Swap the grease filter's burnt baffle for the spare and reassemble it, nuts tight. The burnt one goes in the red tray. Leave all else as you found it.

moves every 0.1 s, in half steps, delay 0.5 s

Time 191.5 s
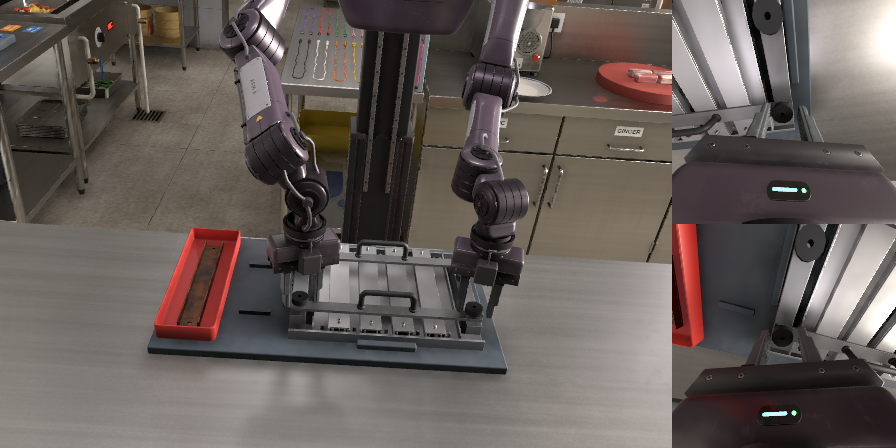C532 R497673463500600500594500534039e469582530 L572673462499600500597501476039e582603549

hold
R499496504500506500461 L502498501500506500461
R499496504500520500500 L502498501498520499500
R500496503500556500500 L502498504498556499500
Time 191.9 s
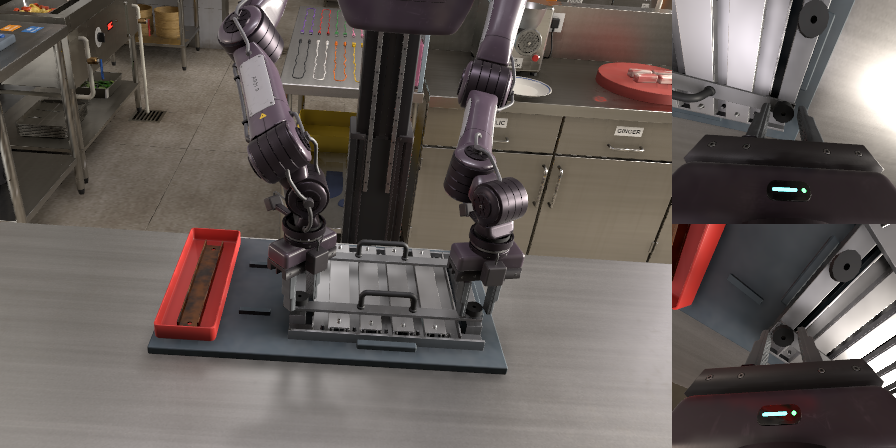C532 R497674463500600500572500569039e469580529 L571673462500600500599500517039e580601547

R502498504498592499500 L502500504500592500500
R502498504498608499500 L502498504500608503500
R502498504500610500500 L505498504499610502500
R502498504500610500500e515518510 L505498504500610500500
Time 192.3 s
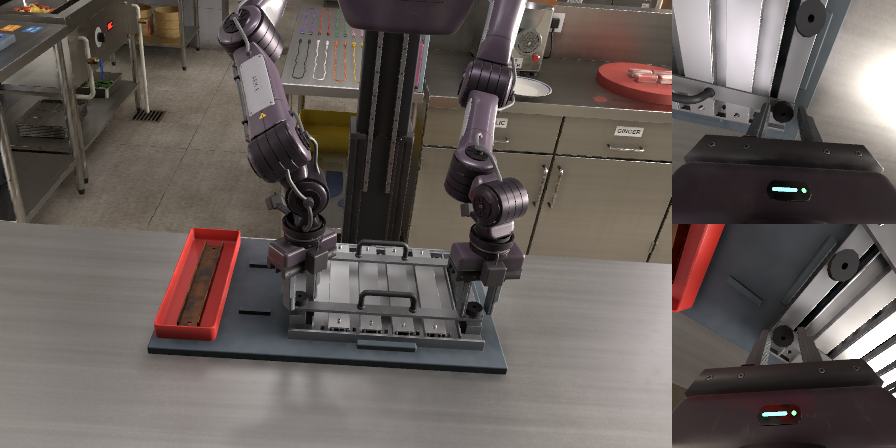C532 R497673463500600500575500566039e469580529 L572673462500600500599500513039e580601547

R502498504500612500500 L505498504500612500500
R502498504500612500500 L505498504500612500500
R502498504500610500500 L505498504500610500500
R502498504500610500500 L506498502500610500500
